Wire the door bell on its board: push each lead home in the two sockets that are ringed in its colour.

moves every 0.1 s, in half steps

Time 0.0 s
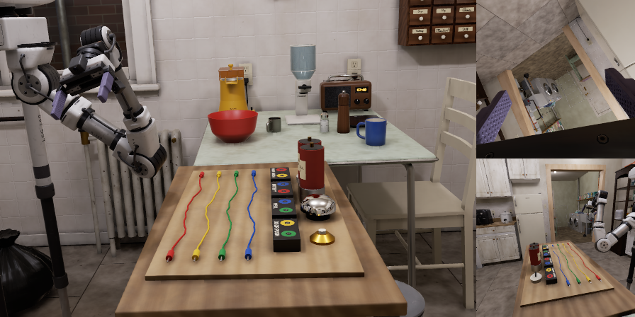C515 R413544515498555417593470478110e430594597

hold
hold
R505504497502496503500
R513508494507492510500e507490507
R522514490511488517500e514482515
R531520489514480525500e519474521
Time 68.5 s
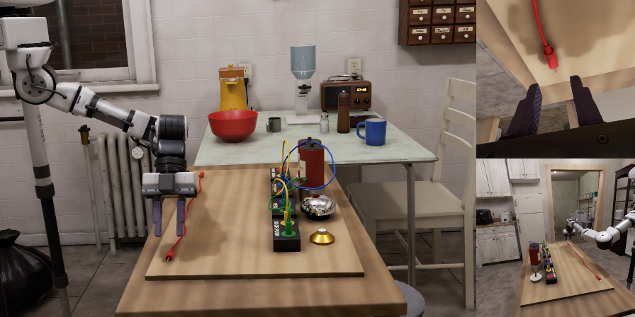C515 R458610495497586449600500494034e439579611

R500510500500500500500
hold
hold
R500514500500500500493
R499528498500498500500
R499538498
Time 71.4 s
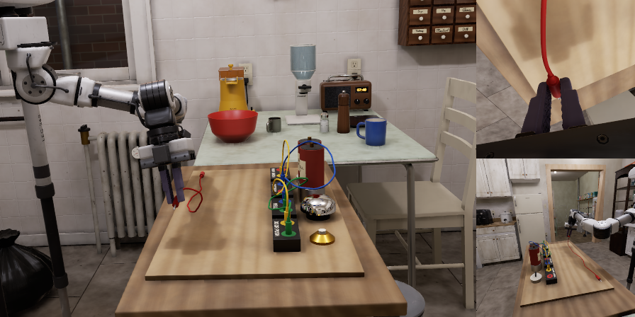C515 R463596512517595475596478483013e446560615

R556482611544518464500e505434544
R555482610545520466500e501434545
R555482610543522467500e495436551
R552482609544522469500e491436556
R553482611544522469500
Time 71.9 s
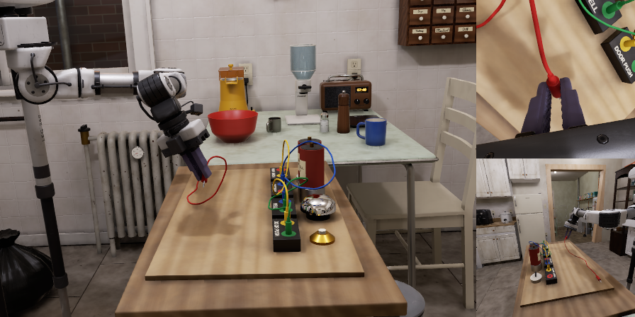C515 R477591541544589505581462455013e445544628

R554482608545524470500e482442557
R554484608545526473500e476438559
R557486609547526477500e474440555
R564492604546526479500e472448549
R581502583547526481500e484456523
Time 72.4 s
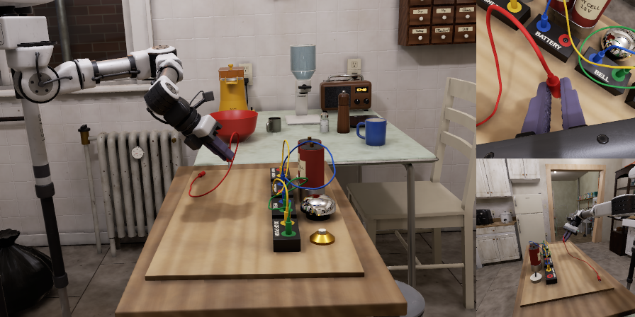C515 R492587568567570525559471425013e439529642

R596518559547526484500e498470497
R609536524546526489500e516492463
R610552500541522493500e528512444
R594558486528516496500e528528444
R573556488517510496500e523536451
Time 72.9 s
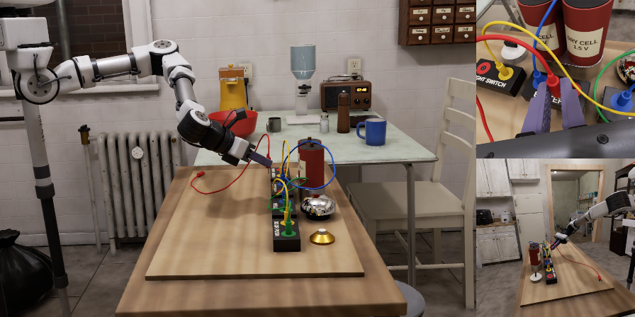C515 R517596575579552533540497408013e443528633

R549550492e516534466
R533538493
R517524493498500501500
hold
hold
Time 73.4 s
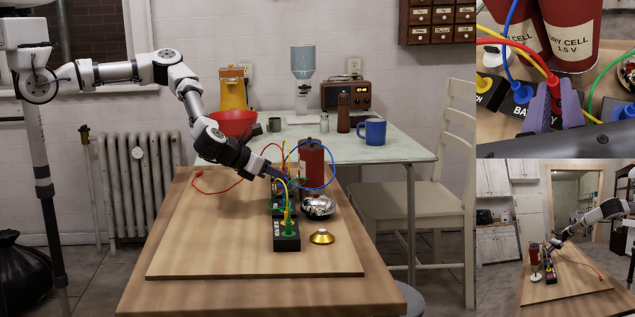C515 R525605574580551533538500408013e445534628

hold
hold
R500500500
hold
hold
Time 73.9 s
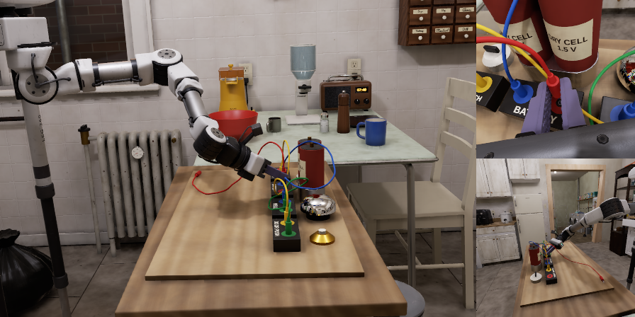C515 R525604574579551533538500408013e445534628

hold
hold
hold
hold
hold
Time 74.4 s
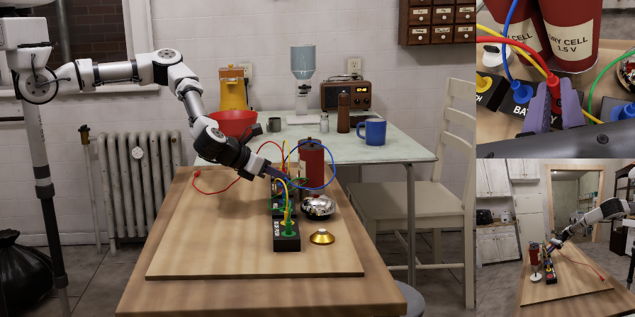C515 R525604574579551533538500408013e445534628

hold
hold
hold
hold
hold
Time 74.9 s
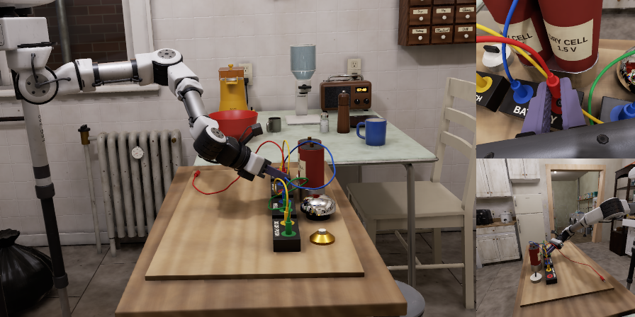C515 R525604574579551533538500408013e445534628

hold
hold
hold
hold
hold
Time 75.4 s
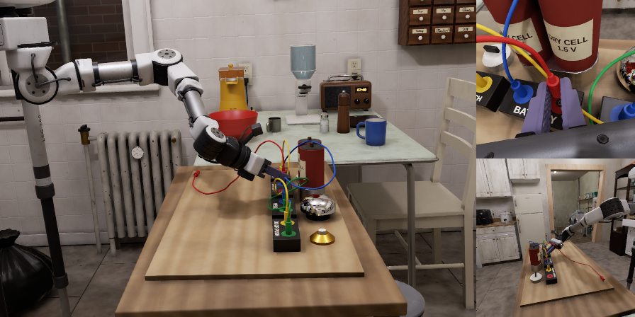C515 R525604574579551533538500408013e445534628

hold
hold
R500506500
R501512502
R501518502
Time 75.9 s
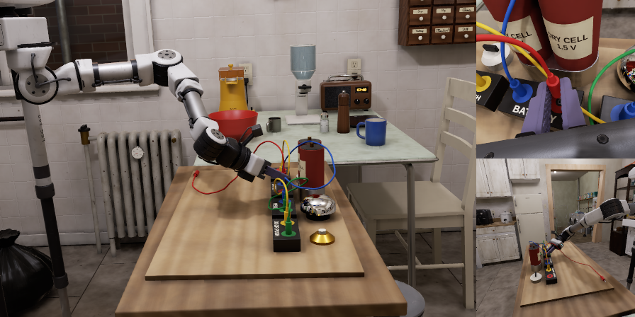C515 R525606574579551533538500408013e445535628

R500518500
R500520500
R500522500
R500532500
R500542500e504514495
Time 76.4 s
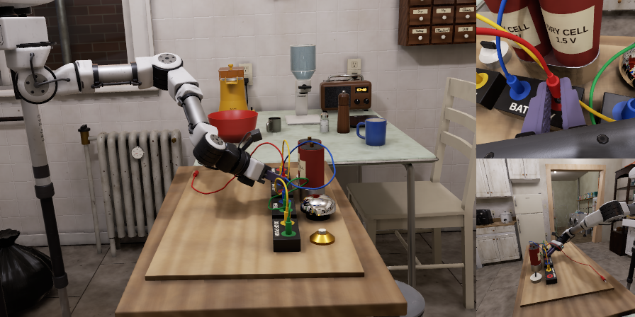C515 R525608574580550534539500408013e445537628

R502546499
R502532499
hold
R502526499499502506500
hold
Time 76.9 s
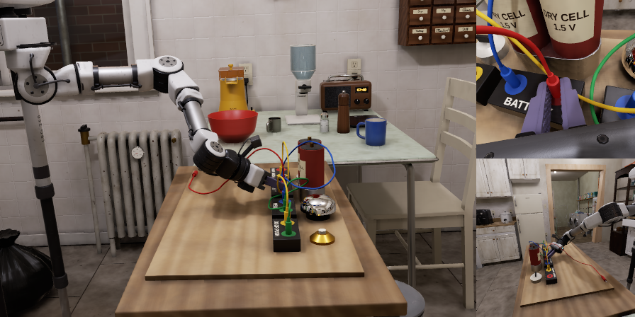C515 R525612574580549534539500408013e446539626

hold
hold
hold
hold
hold
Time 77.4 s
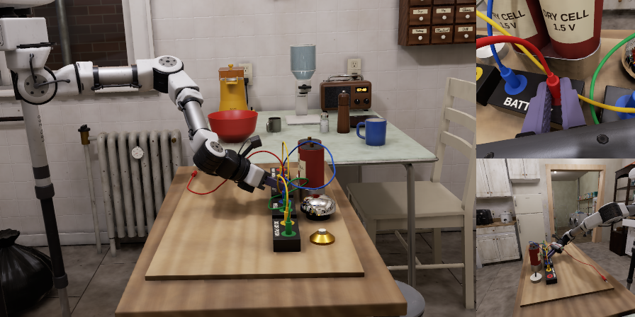C515 R525612574581549534539500408013e446539626

R502512499
R502500499499502506521
R502496499
hold
hold
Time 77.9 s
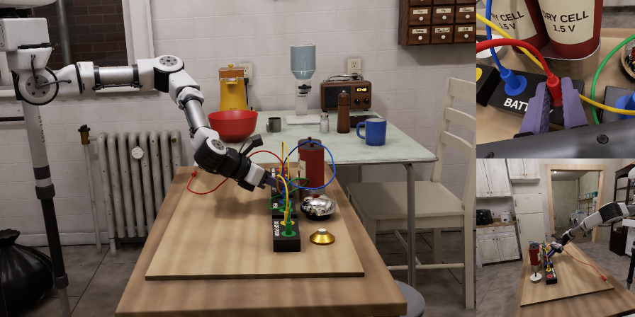C515 R525611574580551533538500407022e446538627

hold
hold
R497498499
R484490494
R468480488
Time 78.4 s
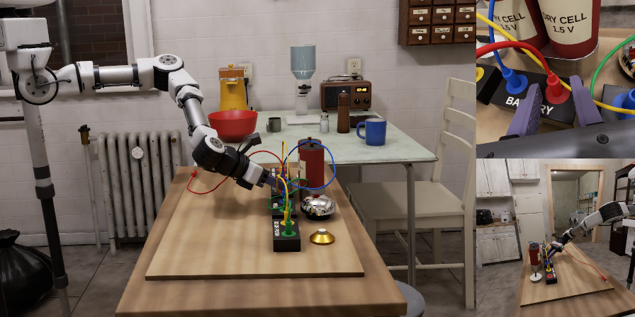C515 R523610573580551532538500407034e445538628

R452466481502502503500e497470507
R445456478505508508500e496456508
R444442477512516514500e492438510
R445432478517524522500e485424517
R456420484523532528500e477408523
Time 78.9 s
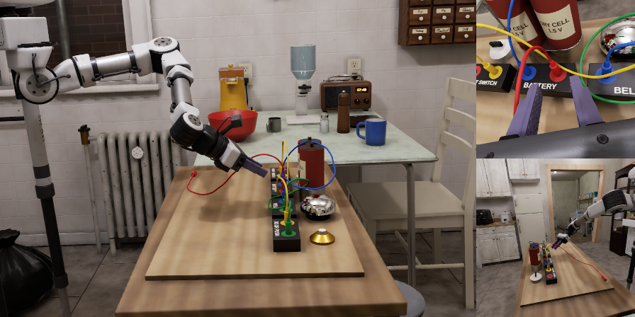C515 R510596568577558527524512404034e444525630

R462416494526536533500
R461422514527538535500e460428548
R455436537526538536500e453470578
R453460564526540536500e445490596
R453484581527540537500e443504595
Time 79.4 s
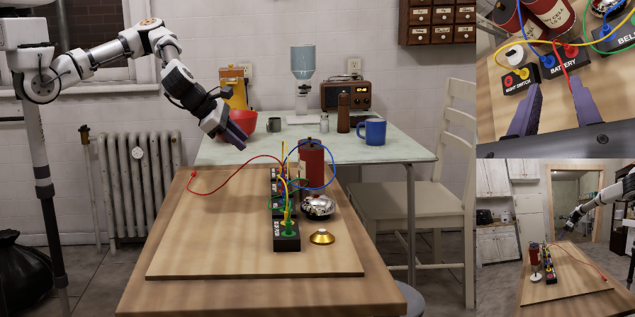C515 R499580576565574518484536408034e433511645

R450498588529540536500e440504587
R450506588529540536500e440496573
R451506589527540535500e440500566
R453506588527540535500e442508562
R451506589527540537500e445502551
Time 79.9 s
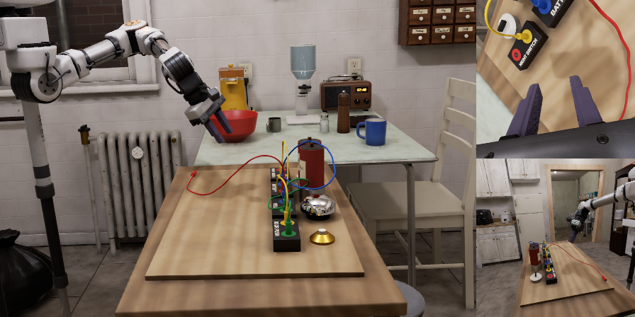C515 R486581599546587518442544432034e418512665

R453506588529540536500e446484538
R451508589529540536500e450500537
R449512586529540536500e456514536
R449520583527540537500
R449526583529540536500
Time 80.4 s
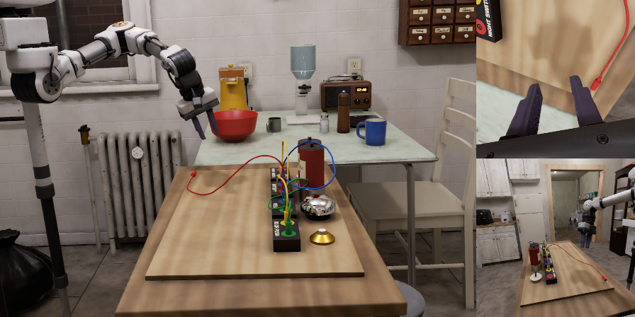C515 R473584621524593527411533468034e405512674

R449532579529540536500
R449540576529540536500
R451552571527538535500
R456562565526538533500e498500501
R467574548520530527500e510512501
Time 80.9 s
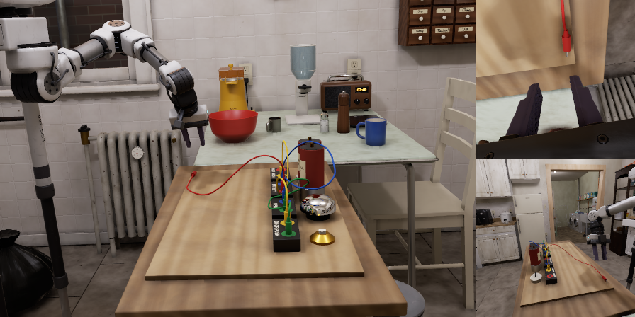C515 R461597639509589544400507506034e400511677

R478578531515520519500e521526499
R488570515507510510500e521534499
R496552505502504503500e514528500
R500528500
hold
